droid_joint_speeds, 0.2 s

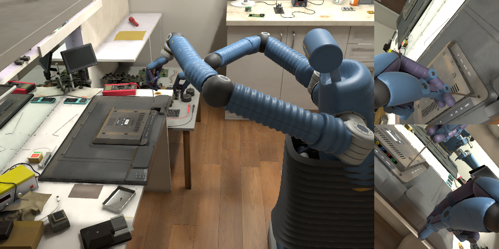R joints 119 64 -93 124 49 -61 64, 772 -268 87, 34 5 -94, 93 13 35, 1, tips 16 30 144, 15 57 142, 6 35 82, -9 31 70. L joints 130 3 -96 73 74 -93 73, 862 -158 182, -4 19 -98, -99 -16 1, 0, tips 17 -53 142, 24 -37 140, 6 -47 143, -9 -36 58. Torso joints 117. Camera 532 1428 952, 10 -85 -52, -99 -10 -3

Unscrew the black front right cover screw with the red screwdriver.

[0.00, 0.00, 0.00, 0.00, 0.00, 0.00, 0.00, 0.99, 0.000, 0.000, 0.000, 0.000, 0.000, 0.000, 0.000, 0.000, 0.000, 0.000, 0.000, 0.000, -0.11, 0.42, 0.19, 0.42, 0.05, 0.92, -1.43, 1.00, 0.000, 0.000, 0.000, 0.000, 0.000, 0.000, 0.000, 0.000, 0.000, 0.000, 0.000, 0.000, -0.002]
